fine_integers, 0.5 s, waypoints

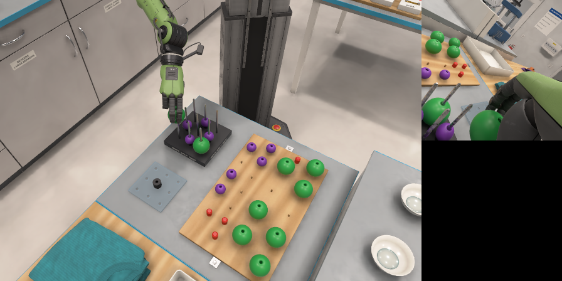R 389 -344 127, 25 -11 -96, 96 -7 26, 44, tips 14 17 124, 24 77 126, 6 76 125, -10 43 56. Base. Camera 1062 -321 843, -61 7 -79, 12 99 0
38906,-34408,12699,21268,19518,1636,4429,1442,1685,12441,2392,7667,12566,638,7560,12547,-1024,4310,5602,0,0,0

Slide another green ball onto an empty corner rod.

38836,-34528,5364,21270,19486,1615,2939,1449,2978,12242,2295,6966,12469,642,6856,12345,-1023,4318,5605,-2,-2,-4
